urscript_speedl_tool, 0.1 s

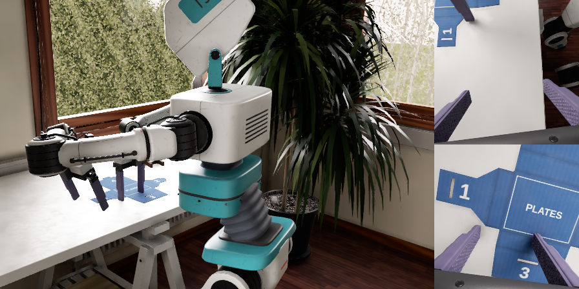R -311 681 1674, -1 100 2, 59 -1 81, 91. L -398 604 1415, 22 93 31, 82 0 -57, 128. Base. Camera 695, 1 28 96, 100 -2 0

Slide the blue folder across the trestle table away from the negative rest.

speedl(in_tool([-0.112, -0.124, -0.002, -0.02, 0.01, -0.07]), a=5) # right
rq_move(76) # right
speedl(in_tool([0.000, 0.000, 0.000, 0.00, 0.00, 0.00]), a=5) # left
rq_move(0) # left
set_base([0.000, 0.000, 0.00])
